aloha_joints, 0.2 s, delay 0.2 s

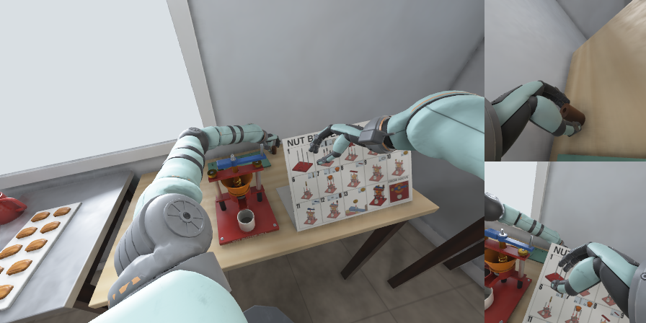R joints 99 16 -59 79 106 -58 48, 427 242 1109, -32 39 -86, 54 82 17, 26, tips 13 20 105, 20 59 105, 6 59 105. L joints 54 79 -65 61 107 -22 1, 605 575 870, 22 2 -98, -97 -11 -22, 38, tips 13 -14 105, 17 -64 105, 3 -64 105. Torso joints 231. Base. Head 55 35. Camera 118 75 1366, 39 67 -63, 81 -57 -12
[0.934, 1.381, -1.132, 1.065, 1.873, -0.386, 0.021, 0.47, 0.013, -0.014, 0.105, 0.017, -0.064, 0.105, 0.003, -0.064, 0.105, 1.728, 0.283, -1.029, 1.382, 1.850, -1.007, 0.835, 0.33, 0.013, 0.020, 0.105, 0.020, 0.059, 0.105, 0.006, 0.059, 0.105, 0.231, 0.000, 0.000, 0.000, 0.961, 0.605]

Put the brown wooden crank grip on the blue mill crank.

[0.935, 1.381, -1.133, 1.065, 1.872, -0.386, 0.022, 0.29, 0.013, -0.021, 0.105, 0.017, -0.056, 0.105, 0.003, -0.056, 0.105, 1.728, 0.283, -1.029, 1.383, 1.850, -1.007, 0.835, 0.33, 0.013, 0.020, 0.105, 0.020, 0.059, 0.105, 0.006, 0.058, 0.105, 0.231, 0.000, 0.000, 0.000, 0.960, 0.605]
